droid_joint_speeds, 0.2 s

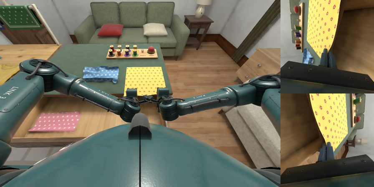R joints 71 35 -110 125 5 -87 16, 449 -104 792, 81 0 -59, 59 0 81, 2. L joints 78 18 -116 118 14 -92 26, 446 38 792, 81 1 -58, -58 0 -81, 2. Torso joints 317. Base. Head 0 52. Camera 104 0 1238, 62 0 -79, 0 -100 0

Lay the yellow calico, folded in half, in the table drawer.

[0.08, 0.02, 0.04, 0.07, 0.19, -0.01, -0.04, 1.00, 0.05, 0.03, 0.08, 0.07, 0.15, 0.00, -0.06, 1.00, 0.002, 0.000, 0.000, 0.00, 0.00, 0.00]
